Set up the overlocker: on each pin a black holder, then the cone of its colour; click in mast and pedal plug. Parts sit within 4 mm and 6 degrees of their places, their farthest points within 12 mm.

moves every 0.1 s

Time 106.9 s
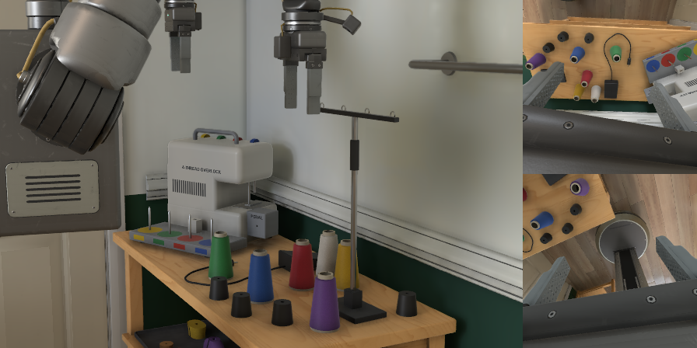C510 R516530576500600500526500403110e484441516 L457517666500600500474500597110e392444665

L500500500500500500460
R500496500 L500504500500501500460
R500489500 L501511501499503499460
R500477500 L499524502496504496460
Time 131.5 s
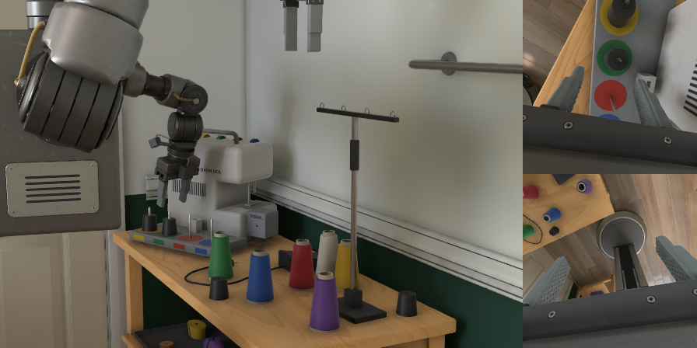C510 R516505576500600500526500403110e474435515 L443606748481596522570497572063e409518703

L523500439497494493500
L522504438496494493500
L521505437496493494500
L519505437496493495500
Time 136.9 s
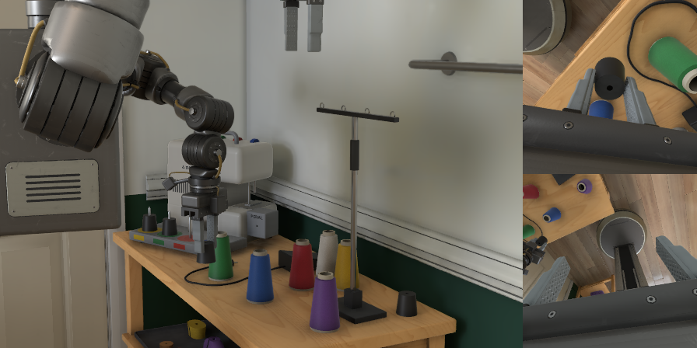C510 R516505576500600500526500403110e474435515 L469612663501600500555500583036e428519701

L478482552500514501500
L482484554500513501500
L487487555500512500500
L491488556501512500500
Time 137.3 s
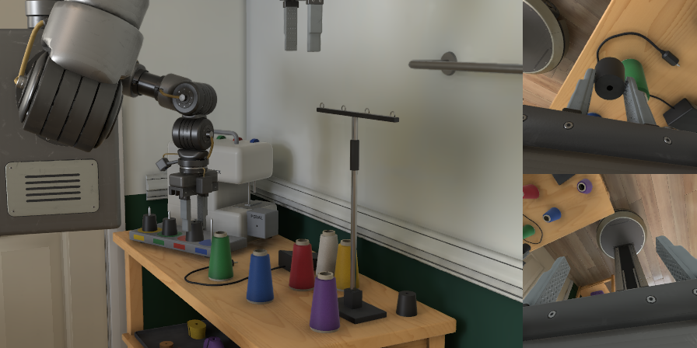C510 R516505576500600500526500403110e474435515 L462606683500600499569500572036e408518703

L493489557501512500500
L495489558501512500500
L496489558501512500500
L496489558501512500500
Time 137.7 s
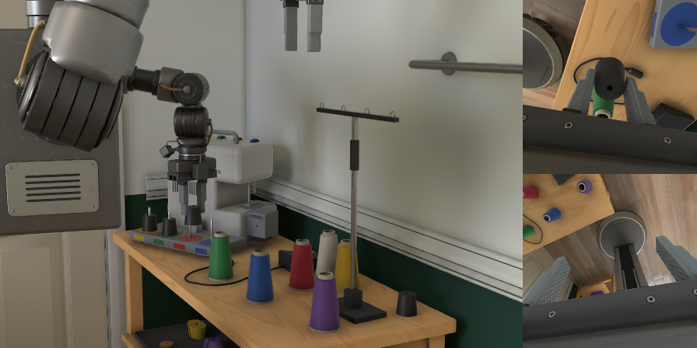C510 R516505576500600500526500403110e474435515 L460602705500600499579500561036e402518703

Re500501500 L496489558501511500500e506494500
L494491557501511500500e510492500
L493492559501512500500
L491495558501512500500
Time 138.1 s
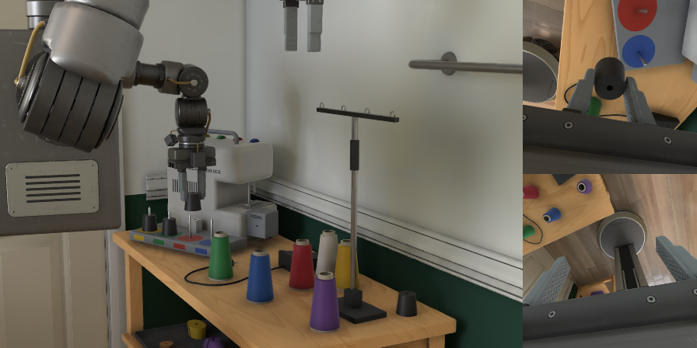C510 R516505576500600500526500403110e474435515 L457598727501600499588500548036e405515703

L491502553501512501500
L491509544502511501500
L494515529502508501500
L497516514501505500500
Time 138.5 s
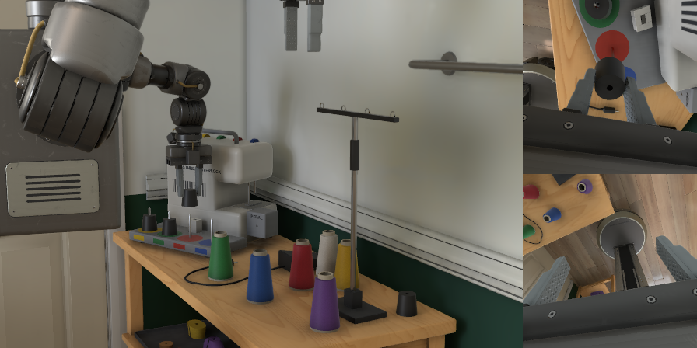C510 R516505577500600500526500403110e474435515 L454601745500600499593500536036e414516702

L500510504
L500504500
hold
hold
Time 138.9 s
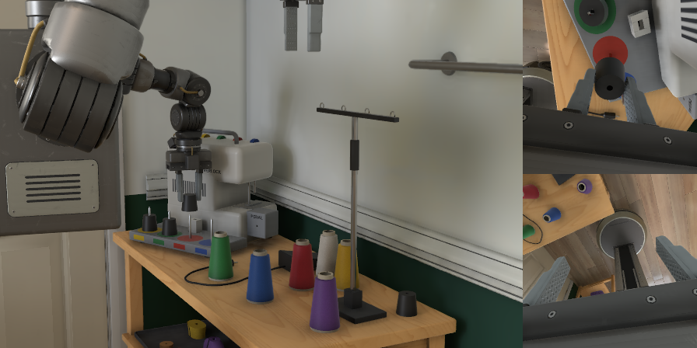C510 R516505576500600500526500403110e474435515 L454603746500600500594500534036e415517702

hold
L500505500
L500509500
L500512500
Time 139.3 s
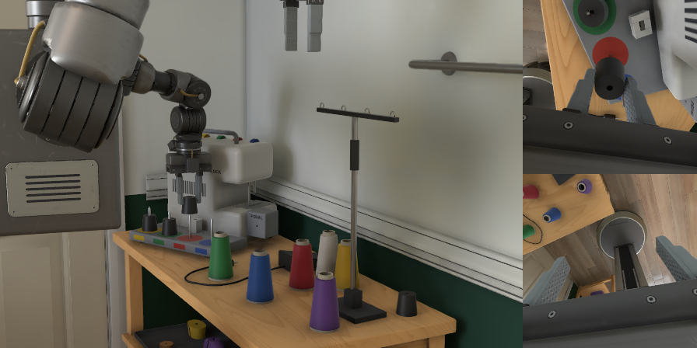C510 R516505576500600500526500403110e474435515 L454606746500600499594500534036e416517702

L501513500
L500519500
L500524500
L500528500
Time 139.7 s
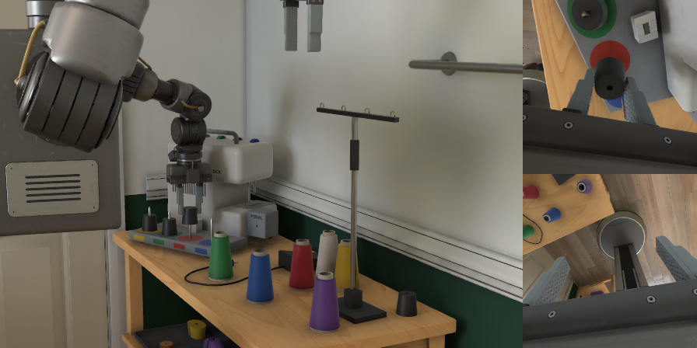C510 R516505576500600500526500403110e474435515 L454613746500600499594500534036e418520702

L500529500
L500524500
L500517499501500500527
L500508499
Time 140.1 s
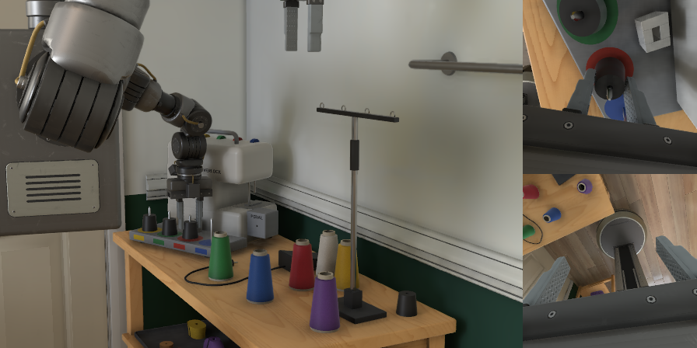C510 R516505577500600500526500403110e474435515 L454622746500600500594500534039e420525702

hold
hold
L500500500
L500500500
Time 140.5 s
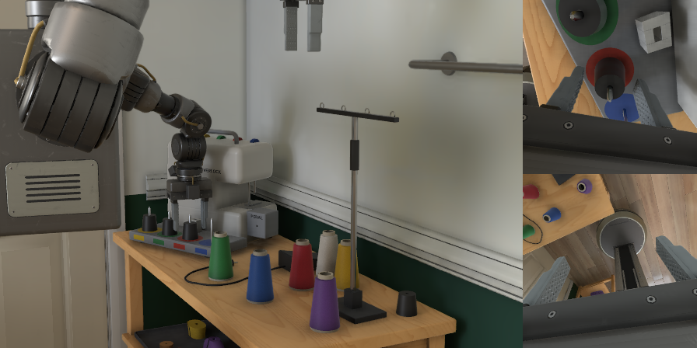C510 R516505576500600500526500403110e474435515 L454622746500600500594500534063e420525702

hold
hold
L500492500
L500483500
L500472499
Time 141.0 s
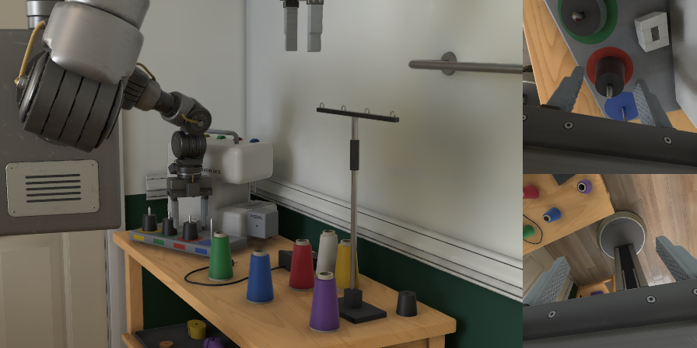C510 R516505577500600500526500403110e474435515 L454620746500600500594500534063e419524702

L502465497500501499500
L507464487502504498500
L514468474503506498500
L523477461504507497500
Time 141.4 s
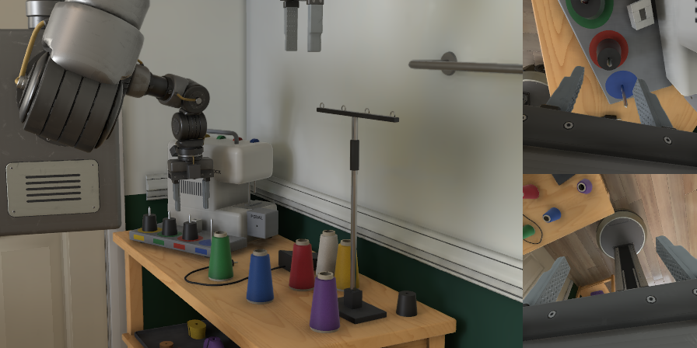C510 R516505577500600500526500403110e474435515 L457607741502600502595497530063e411518703

L529484454504507497500e484493499
L533491449505508497500e495494499
L535495448505508497500
L536499449505508497500
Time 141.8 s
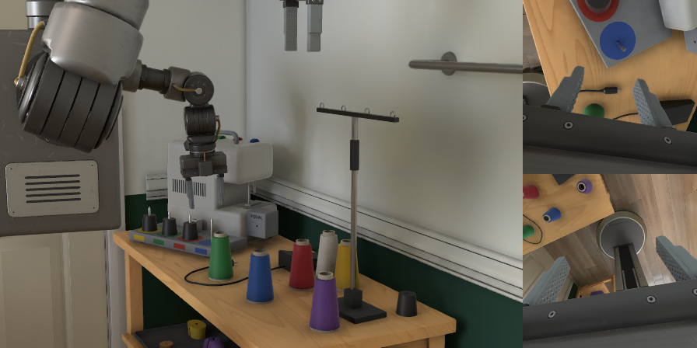C510 R516505576500600500526500403110e474435515 L468602723507599509598492520063e408516703

L537501450505509496500
L538502450505509496500
L539502451506509496500
L538503452506509497500e539496496
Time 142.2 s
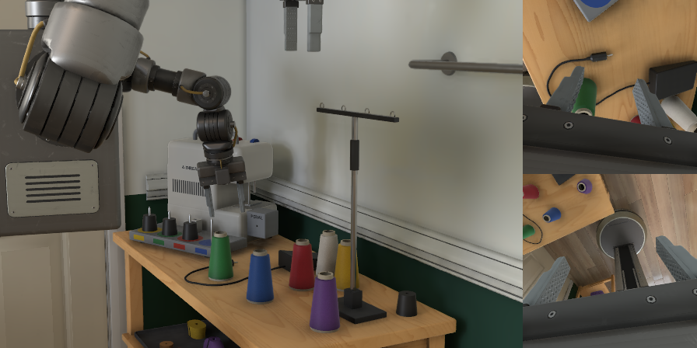C510 R516505577500600500526500403110e474435515 L482603704513598515599486508063e417516702

L539503452507510497500e547494493
L537503451507510497500
L536503450508509497500
L533503449508508497500
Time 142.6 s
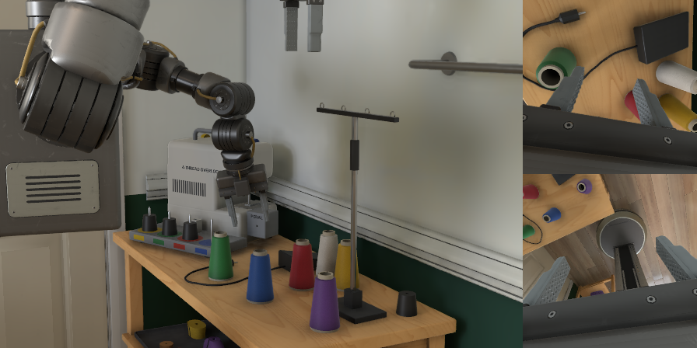C510 R516505576500600500526500403110e474435515 L496604685519595523598482494063e436514698

L533503448508508497500
L531502447507508498500e565494469
L530501447507508499500e567486461
L530501446507508499500e569483452
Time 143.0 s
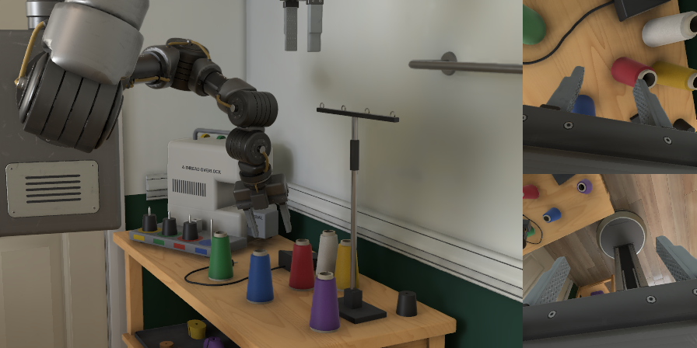C510 R516505577500600500526500403110e474435515 L508605665525592530596480482063e460512687

L529501445507507499500e566485445
L529500446507506499500e561490440
L529500447507506499500e555491435
L531501448507507499500e548492433
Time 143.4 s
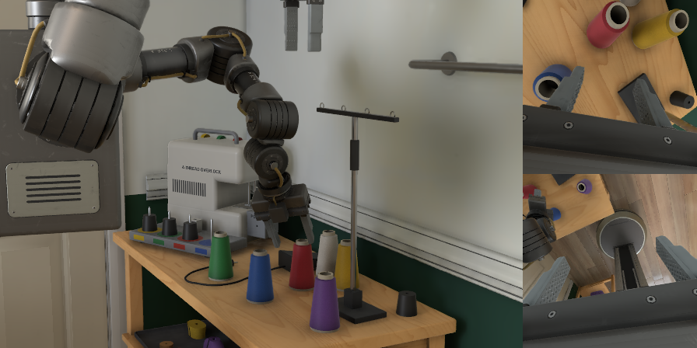C510 R516505576500600500526500403110e474435515 L519606644529589536594481471063e484508664

L533501449507507499500e542493429
L537501451507507499500e535494429
L540500453508507499500
L545501459509508499500
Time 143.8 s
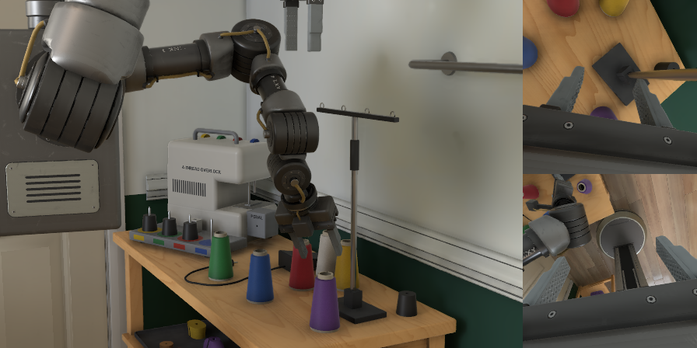C510 R516505576500600500526500403110e474435515 L533606625534584542591483461063e497506637

L550502465510509499500
L555504477511509499500
L559506489513510498500
L560509505514510498500e505532469
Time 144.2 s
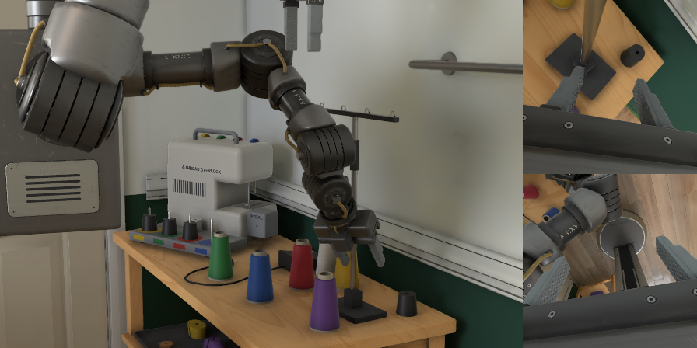C510 R516505576500600500526500403110e474435515 L553608615540577549585489449063e502513617

L557512518514510498500e502540485
L547519528513509499500e498546499
L537524531512508499500e496548502
L521524524509506499500e495539504
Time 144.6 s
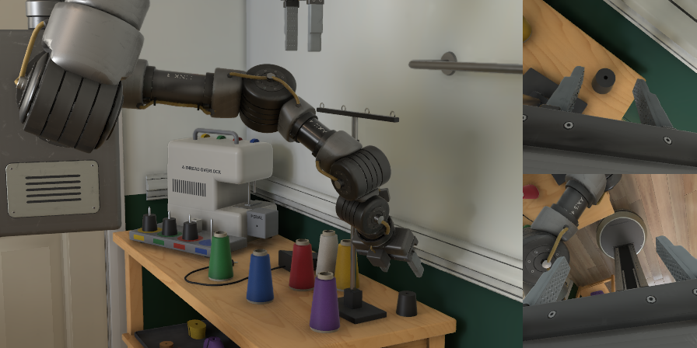C510 R517504576500600500526500403110e474435515 L572614622547568557578498438063e502529613

L509521514506504499500e495529505
L503512506
hold
hold
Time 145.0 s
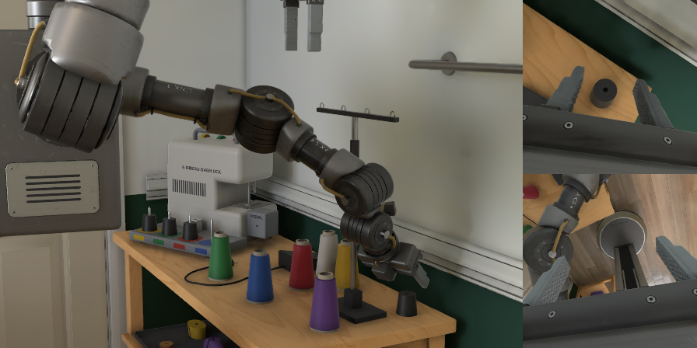C510 R516505576500600500526500403110e474435515 L575619625550564558576500435063e501537613

hold
hold
hold
L499505500
